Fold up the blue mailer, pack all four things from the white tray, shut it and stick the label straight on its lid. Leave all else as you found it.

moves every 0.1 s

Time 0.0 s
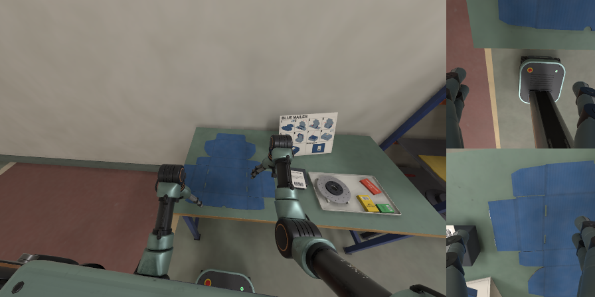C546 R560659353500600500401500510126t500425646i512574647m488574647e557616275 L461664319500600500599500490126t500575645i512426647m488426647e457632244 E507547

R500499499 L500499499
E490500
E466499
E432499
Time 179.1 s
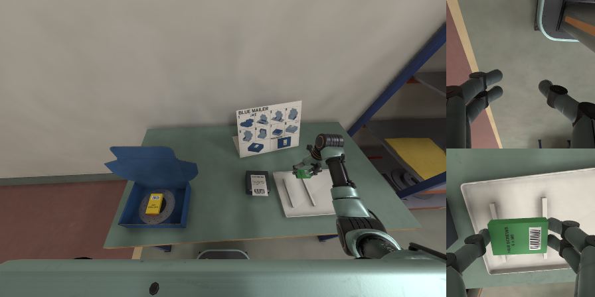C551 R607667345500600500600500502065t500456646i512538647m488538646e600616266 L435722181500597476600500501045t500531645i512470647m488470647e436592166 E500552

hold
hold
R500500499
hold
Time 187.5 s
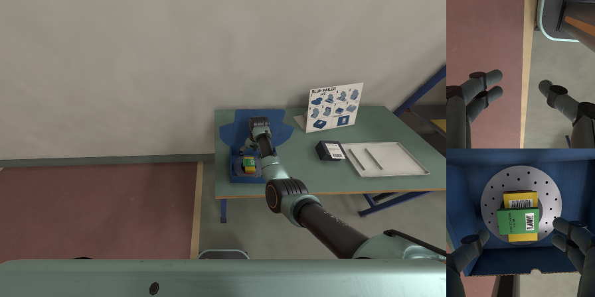C551 R543667370500600500600500500079t500451646i512547647m488547646e552607291 L435722181500597476600500501045t500531645i512470647m488470647e437592166 E500552

R505490490503497503500t500509500i500491500m500491500
R509482481506493506500t500513500i500488500m500488500
R512479476508492506500i500488500m500488500
R513478475508492507500t500511500i500488500m500488500
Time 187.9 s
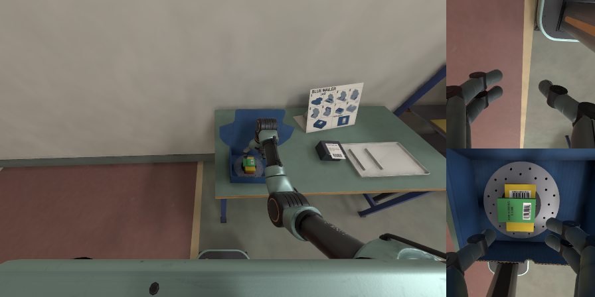C551 R546661364494600508600506508059t500462646i512537647m488537646e554616281 L435722181500597476600500501045t500531645i512470647m488470647e437592166 E500552

R515475471509490508500t500503500i500497500m500497500
R517471467510488509500t500510498i500492499m500492499
R519468464512487510500t500502500i500499500m500499500
R522465461513486511500t500510498i500492499m500492499
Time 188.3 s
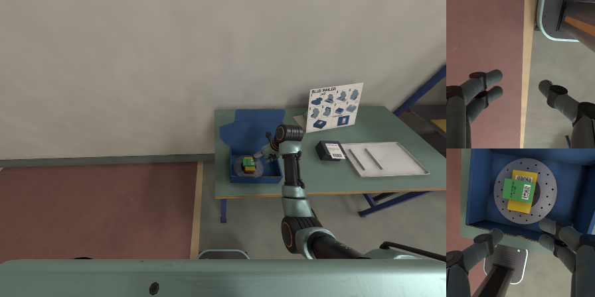C551 R553649351478595521595516526043t500470645i512530646m488530646e567625266 L435722181500597476600500501045t500531645i512470647m488470647e437592166 E500552

R521465461512486511500t500501500i500499500m500499500
R517470467510487510500t500499500
R514476473509489509500m500502501
R512479477508491508500
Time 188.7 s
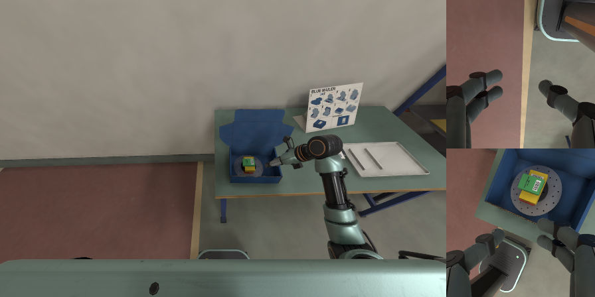C551 R560636337461587531586522547041t500471645i512528646m488528646e597623251 L435722181500597476600500501045t500531645i512470647m488470647e436592167 E500552

R507486485504494505500
R502494494
hold
hold
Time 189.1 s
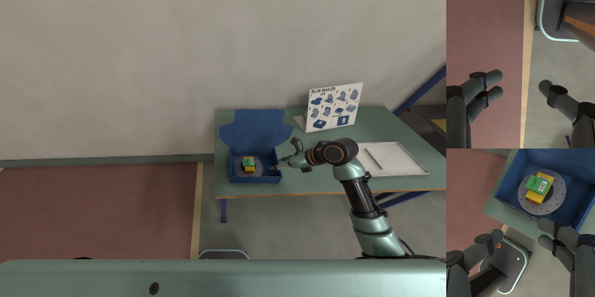C551 R561632333455584532582524552042t500470645i512528646m488529647e609617247 L435722181500597476600500501045t500531645i512470647m488470647e436592167 E500552

hold
hold
hold
R500500500
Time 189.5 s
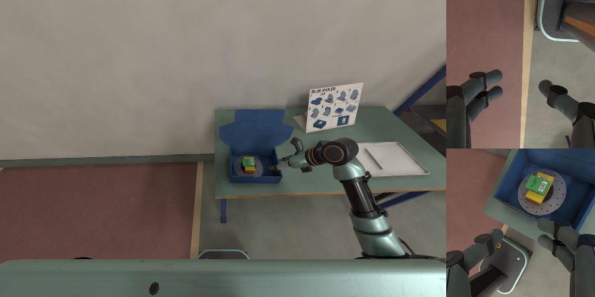C551 R561632333455584531582524552042t500470645i512528646m488529647e609617247 L435722181500597476600500501045t500531645i512470647m488470647e436592166 E500552

hold
hold
hold
B504495500
B512485499
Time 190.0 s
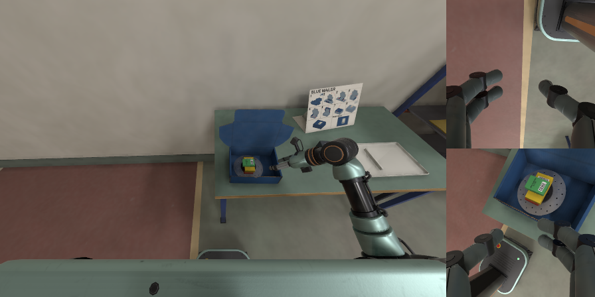C551 R562632334456584532582524552042t500470645i512528646m488529647e610617247 L436723182500597476600500501045t500531645i512470647m488470647e437592167 E500552

R502500502500500501500 B521473499
R505503505 B529464499
B535457499
B538453498
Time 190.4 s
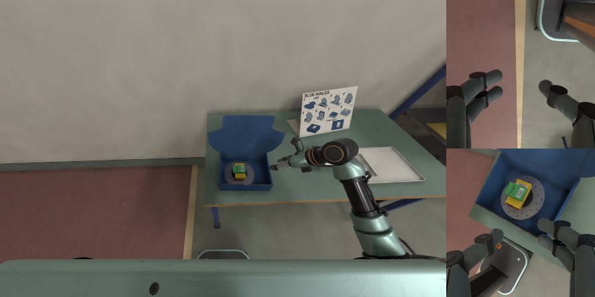C551 R562632334455584532582525552042t500470645i512528646m488529647e610617247 L436723181500597476600500501045t500531645i512470647m488470647e437592167 E500552

B539452498
B537455498
B531461498
B524469499
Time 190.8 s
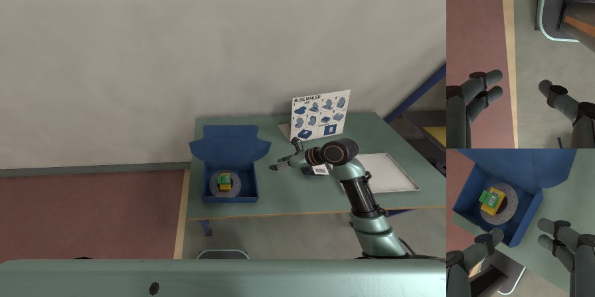C551 R561633333454583531582525552042t500470645i512528646m488529647e606617244 L434722180500597475600501501045t500531645i512470647m488470647e433592164 E500552

B518478500
B509489500
hold
R496497497
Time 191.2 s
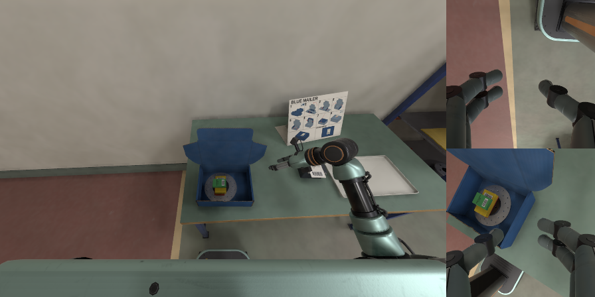C551 R561632333455583531582525552042t500470645i512528646m488529647e608617245 L434722180500597475600501501045t500531645i512470647m488470647e435592165 E500552

hold
hold
hold
hold
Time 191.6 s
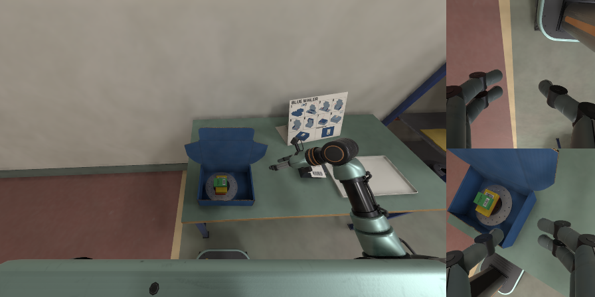C551 R561632334455583532582525552042t500470645i512528646m488529647e609617247 L435722181500597476600500501045t500531645i512470647m488470647e436592166 E500552

hold
hold
hold
R500493501509490508500 L503498529505501498500
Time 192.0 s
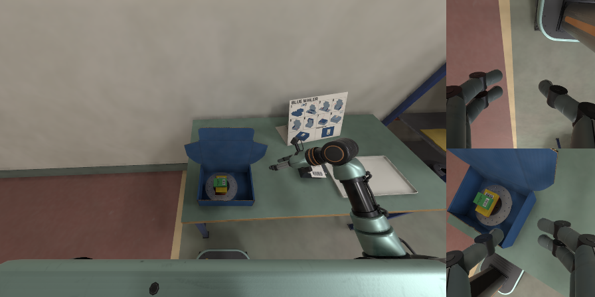C551 R561632334453582532581525553042t500470645i512528646m488529647e610617247 L435722182500597476600500501045t500531645i512470647m488470647e437592167 E500552

R501487504518479516500 L507496559511502496500
R503483508522475520500 L509495575514503495500
R502481514523475521500 L510494575514503495500
R498478529523477520500 L509490572514504495500
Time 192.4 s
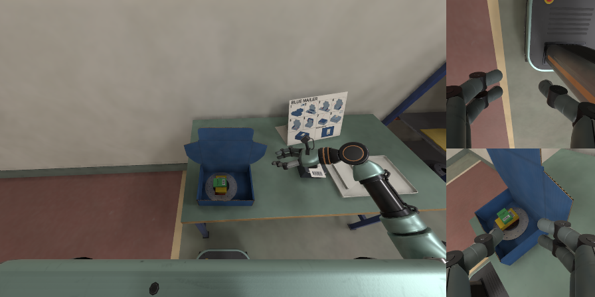C551 R561625337425558532553523582042t500470645i512529646m488529647e623605243 L438721209505600493600494497045t500531645i512470647m488470647e434596170 E500552

R491475544522477519500 L509486571514504495500
R484476550520479517500 L509483568513504495500
R479479550517482515500 L509482565513504495500
R476486539512486510500 L510479561513505495500
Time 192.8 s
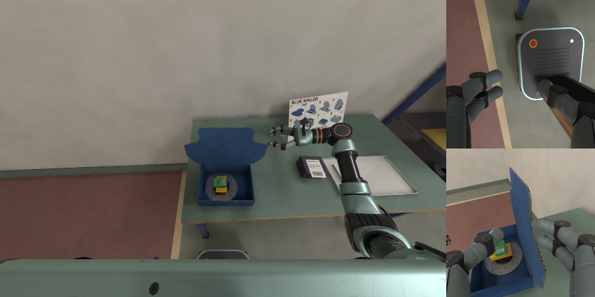C551 R554614358404525515517505598042t500470645i512529646m488529647e604613267 L443713242513598515599488488045t500531645i512470647m488470647e433602174 E500552

R474494523508492506500 L512472562514505495500
R474501510504497502500 L514467562515506494500
R472503504 L515464563516507494500
R472505503 L515462560516507495500
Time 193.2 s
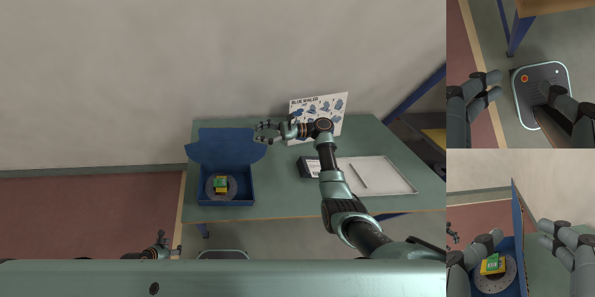C551 R542614363403521511512500599042t500470645i512529646m488529647e592613278 L449698271523591534596485476045t500531645i512470647m488470647e431607180 E500552

R472506503 L515458558516507495500
R478504502 L516454555516509495500
R490501500 L517452551516510495500
L519447551517511495500
